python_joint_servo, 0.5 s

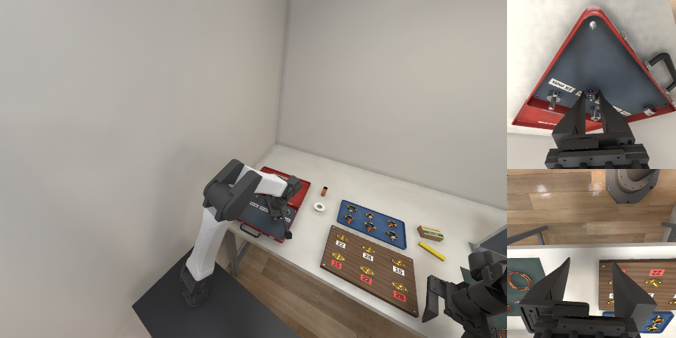R joints 0 26 94 59 91 1, 397 -302 76, 1 -1 -100, 1 100 -1, 75. L joints 10 29 101 37 112 62, 464 258 27, 26 33 -91, -81 58 -1, 24. Camera 22 51 713, 62 46 -64, 60 -80 0
right.servo_j([-0.001, 0.454, 1.648, 1.026, 1.584, 0.011])
right.gripper.move(0.075)
left.servo_j([0.172, 0.509, 1.771, 0.650, 1.954, 1.080])
left.gripper.move(0.024)

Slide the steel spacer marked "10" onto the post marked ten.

left.servo_j([0.305, 0.468, 1.943, 0.438, 2.257, 1.132])
left.gripper.move(0.021)
